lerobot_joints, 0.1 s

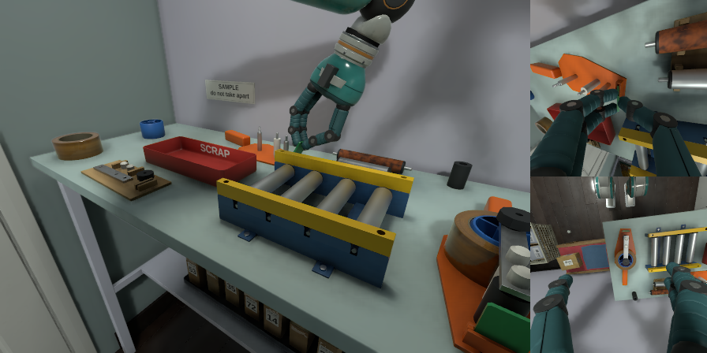R joints 132 51 -69 109 113 -98 0, 408 -33 268, 0 0 -100, 0 100 0, 126, tips 0 -75 146, 12 74 147, -12 74 147. L joints 109 57 -85 85 -98 99 -48, 561 268 54, -10 40 -91, -19 -91 -38, 0, tips 0 7 144, 12 -9 145, -12 -7 146. Torso joints 359. Base. Camera 165 56 189, 72 55 -42, 61 -79 0
{"right_j1.pos": 132.3, "right_j2.pos": 51.4, "right_j3.pos": -68.8, "right_j4.pos": 109.2, "right_j5.pos": 113.0, "right_j6.pos": -97.8, "right_j7.pos": 0.2, "right_grip.pos": 100, "right_thumb_x.pos": 0.0, "right_thumb_y.pos": -74.9, "right_thumb_z.pos": 145.6, "right_index_x.pos": 11.5, "right_index_y.pos": 73.6, "right_index_z.pos": 146.7, "right_middle_x.pos": -11.5, "right_middle_y.pos": 73.6, "right_middle_z.pos": 146.7, "left_j1.pos": 108.6, "left_j2.pos": 56.8, "left_j3.pos": -84.5, "left_j4.pos": 84.6, "left_j5.pos": -97.6, "left_j6.pos": 99.2, "left_j7.pos": -47.8, "left_grip.pos": 0, "left_thumb_x.pos": 0.0, "left_thumb_y.pos": 7.0, "left_thumb_z.pos": 143.5, "left_index_x.pos": 11.5, "left_index_y.pos": -8.6, "left_index_z.pos": 144.9, "left_middle_x.pos": -11.5, "left_middle_y.pos": -7.3, "left_middle_z.pos": 145.6, "t1.pos": 359.5, "forward.pos": 0.0, "left.pos": 0.0, "turn_left.pos": 0.0}

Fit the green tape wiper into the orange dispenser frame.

{"right_j1.pos": 132.3, "right_j2.pos": 51.4, "right_j3.pos": -68.8, "right_j4.pos": 109.2, "right_j5.pos": 113.0, "right_j6.pos": -97.8, "right_j7.pos": 0.1, "right_grip.pos": 100, "right_thumb_x.pos": 0.0, "right_thumb_y.pos": -74.9, "right_thumb_z.pos": 145.6, "right_index_x.pos": 11.5, "right_index_y.pos": 73.6, "right_index_z.pos": 146.8, "right_middle_x.pos": -11.5, "right_middle_y.pos": 73.6, "right_middle_z.pos": 146.8, "left_j1.pos": 106.8, "left_j2.pos": 60.2, "left_j3.pos": -81.5, "left_j4.pos": 83.7, "left_j5.pos": -94.2, "left_j6.pos": 95.3, "left_j7.pos": -53.1, "left_grip.pos": 0, "left_thumb_x.pos": 0.0, "left_thumb_y.pos": -6.2, "left_thumb_z.pos": 136.9, "left_index_x.pos": 11.5, "left_index_y.pos": 2.4, "left_index_z.pos": 139.9, "left_middle_x.pos": -11.5, "left_middle_y.pos": 5.1, "left_middle_z.pos": 140.1, "t1.pos": 359.4, "forward.pos": -0.1, "left.pos": 0.2, "turn_left.pos": 0.0}
